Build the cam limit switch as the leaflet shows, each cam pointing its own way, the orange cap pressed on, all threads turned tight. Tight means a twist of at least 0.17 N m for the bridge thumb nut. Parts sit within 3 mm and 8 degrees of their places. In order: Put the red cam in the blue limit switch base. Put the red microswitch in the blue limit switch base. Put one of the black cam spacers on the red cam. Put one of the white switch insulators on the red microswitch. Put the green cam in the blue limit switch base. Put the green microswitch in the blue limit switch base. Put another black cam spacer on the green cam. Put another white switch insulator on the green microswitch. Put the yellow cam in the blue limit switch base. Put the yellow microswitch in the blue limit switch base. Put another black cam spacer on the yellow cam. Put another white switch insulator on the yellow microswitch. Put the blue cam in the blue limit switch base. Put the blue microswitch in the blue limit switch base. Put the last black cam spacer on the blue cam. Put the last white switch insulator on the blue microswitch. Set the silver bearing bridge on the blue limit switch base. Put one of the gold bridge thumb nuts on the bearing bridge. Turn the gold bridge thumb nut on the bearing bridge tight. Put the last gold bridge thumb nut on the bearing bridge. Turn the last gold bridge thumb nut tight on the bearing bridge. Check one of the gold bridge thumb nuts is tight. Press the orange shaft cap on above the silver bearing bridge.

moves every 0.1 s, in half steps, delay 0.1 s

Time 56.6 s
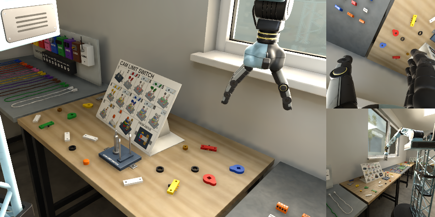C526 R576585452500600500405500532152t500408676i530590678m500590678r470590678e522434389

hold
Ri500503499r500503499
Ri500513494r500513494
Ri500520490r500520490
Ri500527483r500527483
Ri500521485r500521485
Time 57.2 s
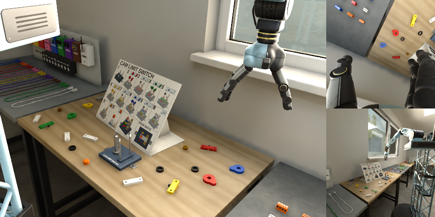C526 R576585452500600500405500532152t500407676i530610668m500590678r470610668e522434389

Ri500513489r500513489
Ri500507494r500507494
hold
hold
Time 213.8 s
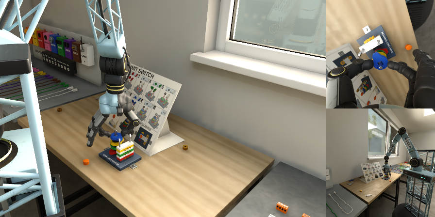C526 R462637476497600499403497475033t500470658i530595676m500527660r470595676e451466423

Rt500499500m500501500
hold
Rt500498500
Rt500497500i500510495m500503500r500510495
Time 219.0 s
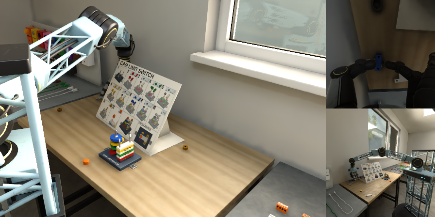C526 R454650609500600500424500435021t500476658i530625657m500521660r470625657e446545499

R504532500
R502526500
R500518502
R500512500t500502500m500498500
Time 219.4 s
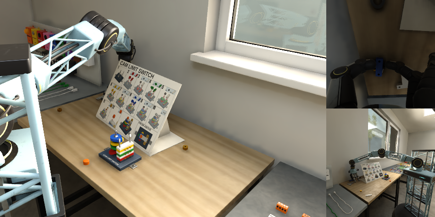C526 R455656609500600500424500435021t500476658i530625657m500521660r470625657e446549500

R500508500t500505500m500495500
Rm500495500
R500502500t500504500m500495500
Rt500504500m500495500
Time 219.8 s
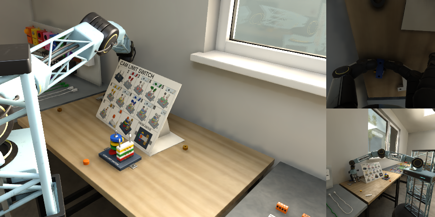C526 R455657610500600500424500435013t500480658i530625657m500517660r470625657e446549500

Rt500500499i500499501m500498499r500499501
Rt500501498i500494505m500495497r500494505
Ri500493506r500493506
Rt500503498i500492506m500495498r500492506
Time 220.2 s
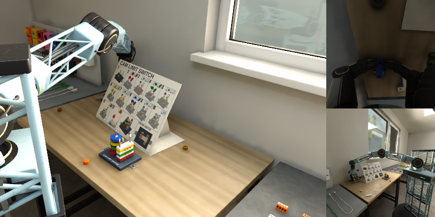C526 R455657610500600500424500435013t500480658i530620661m500516660r470620661e446549500

Rt500504498i500492506m500494498r500492506
Ri500492506r500492506
Ri500492505r500492505
Ri500492505r500492505
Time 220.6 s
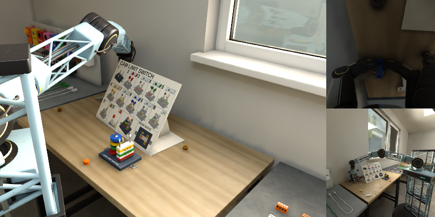C526 R455657610500600500424500435012t500480658i530611667m500516660r470611667e446549500

Ri500492505r500492505
R500494500i500492505r500492505
R500484500i500492505r500492505
R500464498i500492505r500492505
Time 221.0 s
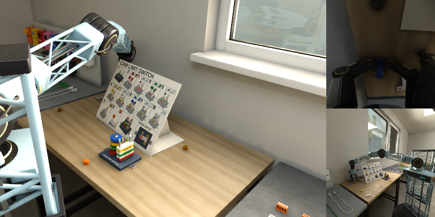C526 R455656609500600499424500435012t500480658i530603672m500516660r470603672e446549500

R498442494502502500500i500493503r500493503e509456484
R495414488502504500500e511436479
R493396476500504500500e511420471
R489382471500504500500i500498501r500498501
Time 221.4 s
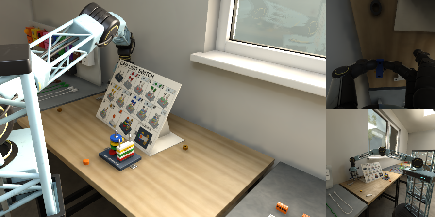C526 R454641607500600501423500436012t500480658i530596675m500516660r470596675e448537496

R488378465498506500500
R488378465498506500500
R488378465498506500500
R488376465498506502500
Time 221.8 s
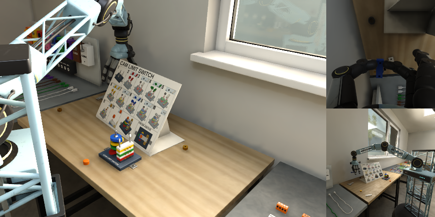C526 R451617600501600501421501439012t500480658i530595676m500516660r470595676e447518488

R488376465498506502500
R490378463498506502500
R488380459500508500500e494430452
R491392441500516500500
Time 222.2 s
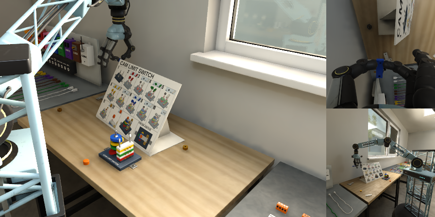C526 R449592593500600501418501443012t500480658i530595676m500516660r470595676e446503478

R494412418498524500500
R497438394498532502500
R500460382498536502500
R502478374498540502500
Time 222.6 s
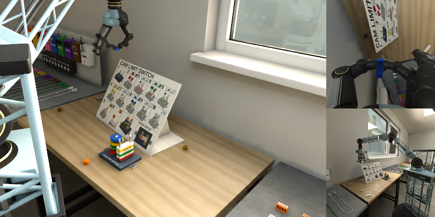C526 R449578574500600501408501461012t500480658i530595676m500516660r470595676e444484460

R504492372498542502500
R504500372498542500500
R506504372498542500500
R504504372498542502500
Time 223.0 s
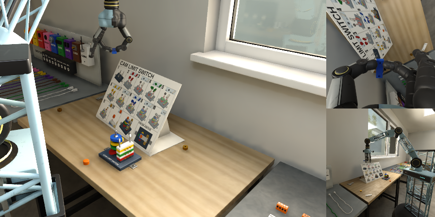C526 R450578549501600501401501488012t500480658i530595676m500516660r470595676e438468440

R506506372498542502500
R506506372498542502500
R504506372498542502500
R504504372498542500500
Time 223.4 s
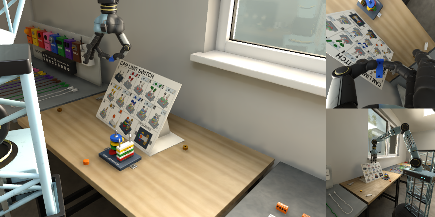C526 R451579523500600501402500518012t500480658i530595676m500516660r470595676e427457422

R506504372498542500500
R504504374498542500500
R506506374498542502500
R506508374498542502500
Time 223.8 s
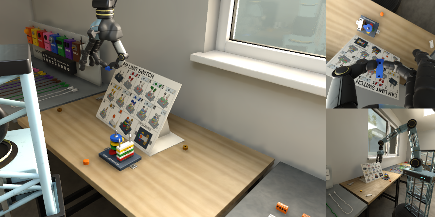C526 R453580498500600501411500546012t500480658i530595676m500516660r470595676e413451406

R508514376498540500500
R512532384498536500500
R519558399498528500500
R526586421498520500500
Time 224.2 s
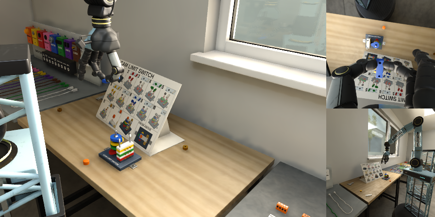C526 R456586474500600501425500567012t500480658i530595676m500516660r470595676e403449396

R531604445498510500500
R532614464e588512542
R533618474
R533612482500496500500
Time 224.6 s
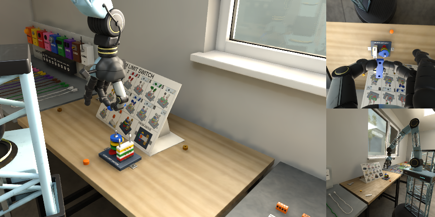C526 R462608465500600500429500570012t500480658i530595676m500516660r470595676e418452403

R527600485
R520578491
R512554493
R506530496
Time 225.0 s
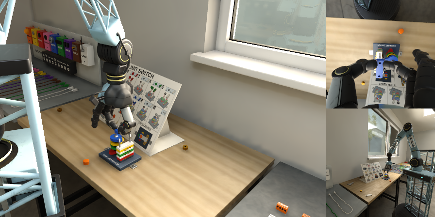C526 R466624463499600500427500569012t500480658i530594676m500516660r470595676e432456411

hold
R500502502
R500500502500498498500
hold
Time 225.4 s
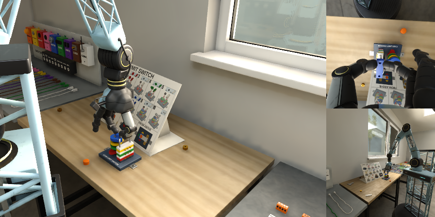C526 R467627463500600500427500568012t500480658i530594676m500516660r470595676e435458414

hold
hold
hold
R500502502504502502500
R502504504506502502500
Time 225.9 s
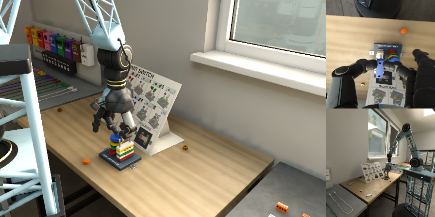C526 R467627463500600501427500568012t500480658i530594676m500516660r470595676e435458413

R502508502
R500508502502500502500
R498510500
R500512498
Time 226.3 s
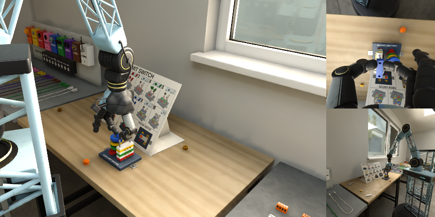C526 R467629464498600503427497569012t500480658i530594676m500516660r470595676e438458414

R500512500
R500508500
hold
hold
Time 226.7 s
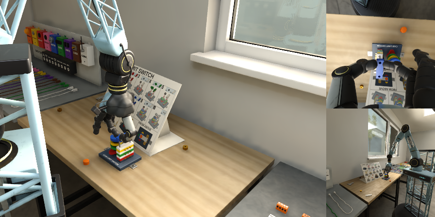C526 R467630463498600503427497569012t500480658i530594676m500516660r470595676e439459415

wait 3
R500504502498500502500
R500510502498500504500
R502514502
R502512500
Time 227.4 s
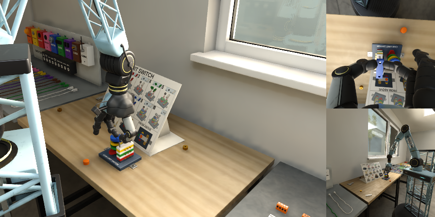C526 R467632464497600502427497569012t500480658i530594676m500516660r470595676e441460416

R500506498
hold
hold
hold
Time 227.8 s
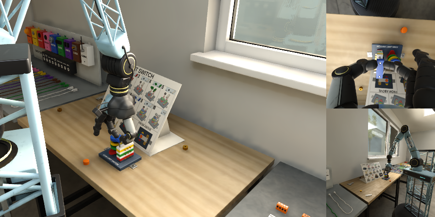C526 R467632464497600502427496569013t500480657i530594676m500516660r470595676e441460416

hold
R500502498
R498498498
hold
hold
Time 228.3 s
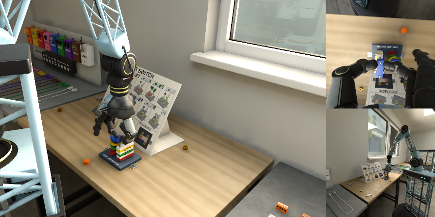C526 R467632463497600502427496569012t500480658i530594676m500516660r470595676e441460416

R500504500
R502508500m500493496
hold
hold
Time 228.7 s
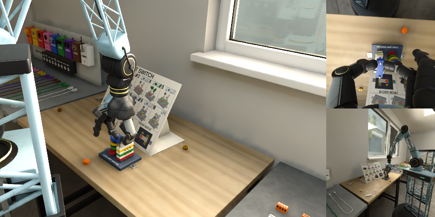C526 R467633464497600502427496569012t500480658i530594676m500516660r470595676e442461417

hold
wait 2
R500512498504500496500
R498524498506500494500
R498526500506500494500
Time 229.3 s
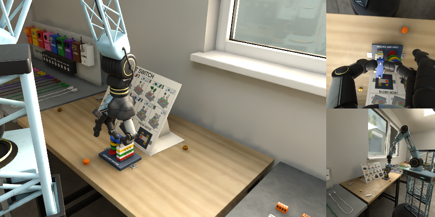C526 R467634463498600503427496569012t500480658i530594676m500516660r470595676e443461418

R500520500t500503499m500495497
Rt500501500m500498499
Rt500499500m500501500
R500498500
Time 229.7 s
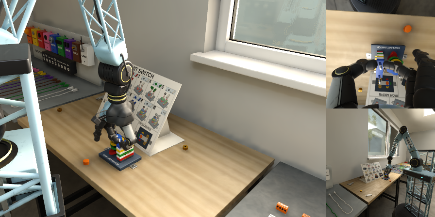C526 R467638464500600505427496569013t500480658i530594676m500516660r470595676e444462420

Rm500502500
Rt500498500i500506497m500503500r500505497
Rt500497500i500516491m500505500r500516491
Ri500517491r500517491
Ri500516490r500516490
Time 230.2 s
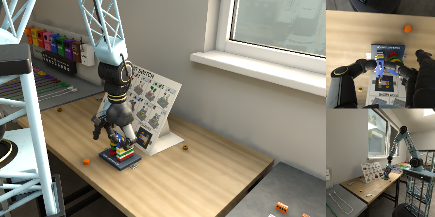C526 R467638464500600505427496569020t500477658i530608669m500521660r470608669e444462419

Ri500515489r500514490
R500492500i500511491r500512491
R500480500i500508494
R500460500r500504497
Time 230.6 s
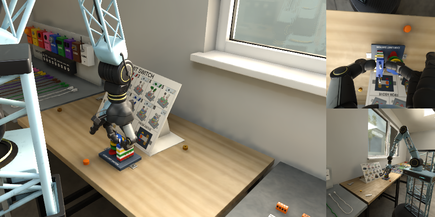C526 R467636464500600505427496569022t500476658i530623659m500521660r470623658e443461418

R498438500i500502498
R491434522498502500500t500497500m500503500
R477444559498504500500t500496500m500504500
R465468596498506502500r500502498e487502523
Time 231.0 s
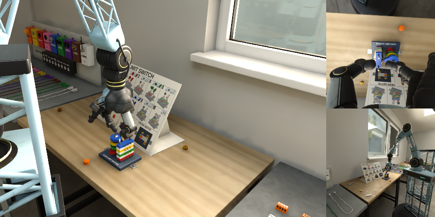C526 R465624468500600505428497570026t500474658i530624657m500524660r470623659e433457412

R458486616500508502500e506512544
R456498622500508500500e513520563
R454502630500508500500
R452502634500508500500
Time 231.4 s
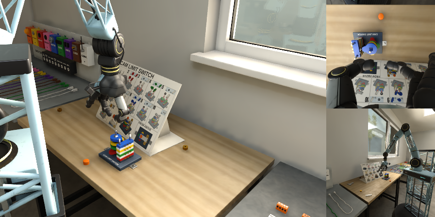C526 R456622492501600504432498574029t500473658i530624657m500525660r470623659e434460424

R452500632500508500500
R452500630500508500500
R452500630502508500500
R452500632502508500500
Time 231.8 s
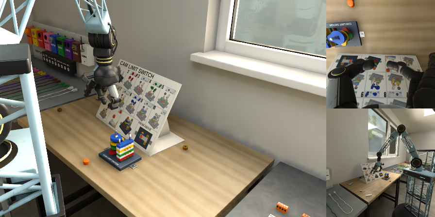C526 R446623518501600503437498577029t500473658i530624657m500525660r470623659e433466440

R452500632502508500500r500503497
R452500632500508500500
R454500630500508500500
R452500630502508500500
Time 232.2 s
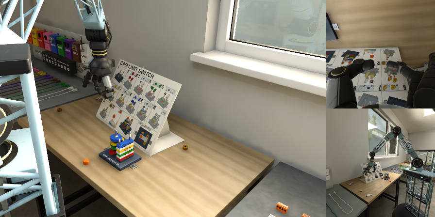C526 R437623541501600502441499581030t500472658i530624657m500525660r470623659e431473453

R452502630502510500500e486556579
R454502632502510500500e484562579
R456502632500508500500e480568581
R466508630500506500500e480578581
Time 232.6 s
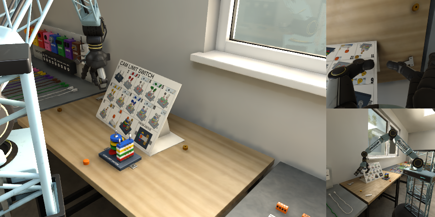C526 R426623571501600501447499585030t500472658i530624657m500525660r470622659e426488474

R488520630e490592584
R524540621e508606580
R559556605502496500500
R586566582502494500500
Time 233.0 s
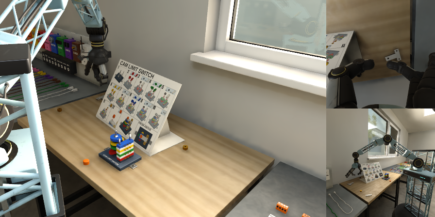C526 R428630595501600500448500585030t500472658i530625657m500525660r470622659e426509490

R605570563502492500500
R616566538502492500500
R624558506
R627544474502498500500
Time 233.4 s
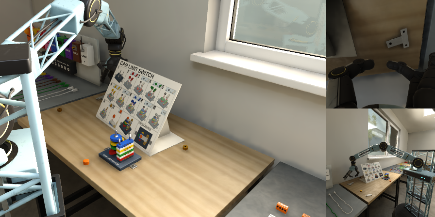C526 R449643604500600500444500583030t500472658i530625657m500525660r470622659e436528498

R625530446502502500500
R611520431500504500500
R591510430500506500500
R569504441500506500500
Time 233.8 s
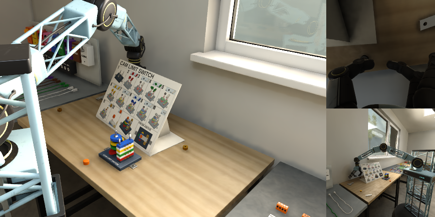C526 R472648592500600500446500584030t500472658i530625657m500525660r470622659e449526491

R546502458
R527500473500502498500
hold
R502498498
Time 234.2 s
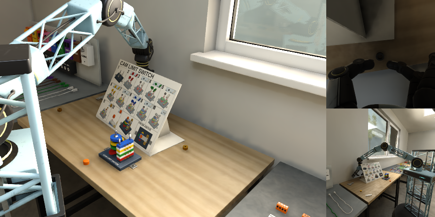C526 R479648586500600501447500585030t500472658i530625657m500525660r470622659e452523488

hold
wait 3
R500500500
R500506500
R498518500
